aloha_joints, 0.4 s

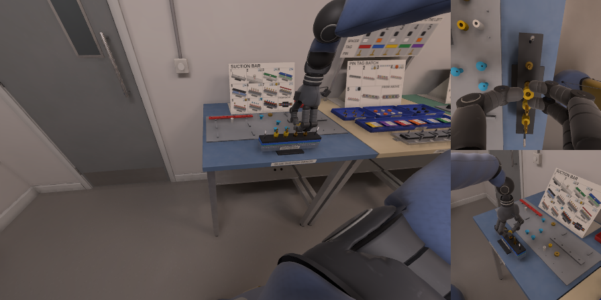R joints 6 130 -6 124 -67 32 -31, 484 -581 96, 0 -1 -100, -93 37 0, 7, tips 0 -15 158, 15 14 160, -15 14 159. Torso joints 459. Base. Camera 128 -47 428, 69 -36 -63, -47 -88 0
[0.109, 2.266, -0.104, 2.170, -1.170, 0.566, -0.547, 0.04, 0.000, -0.015, 0.158, 0.015, 0.014, 0.160, -0.015, 0.014, 0.159, 0.459, 0.000, 0.000, 0.000]

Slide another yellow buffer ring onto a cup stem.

[0.102, 2.256, -0.109, 2.177, -1.165, 0.549, -0.541, 0.00, 0.000, -0.013, 0.157, 0.015, 0.011, 0.158, -0.015, 0.012, 0.159, 0.459, 0.000, 0.000, 0.000]
